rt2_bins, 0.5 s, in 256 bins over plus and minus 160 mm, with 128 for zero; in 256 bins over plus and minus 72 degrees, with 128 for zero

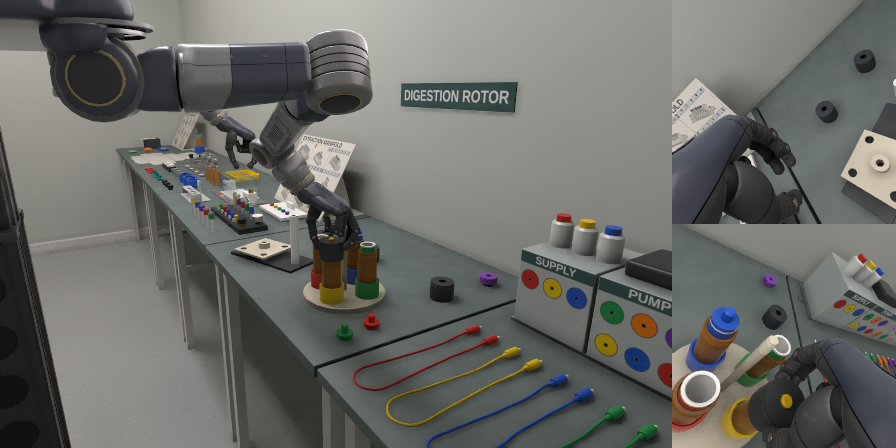R 479 -85 925, 1 0 -100, 86 -51 0, 44, tips 14 17 124, 24 75 125, 6 76 124, -10 40 61, -21 40 55. L 452 379 1032, 0 0 -100, -99 15 0, 23, tips 15 -28 124, 24 -66 125, 6 -66 125, -10 -40 66, -22 -39 60. Base. Camera 27 -891 1245, 48 83 -29, 87 -50 -1

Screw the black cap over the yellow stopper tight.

0 127 128 130 128 128 34 174 126 109 134 129 137 130 128 137 131 128 128 126 128 129 126 128 128 128 128 128 128 194 128 128 128 128 128 128 128 128 128 128 128 128 128 128 128 128 128 128
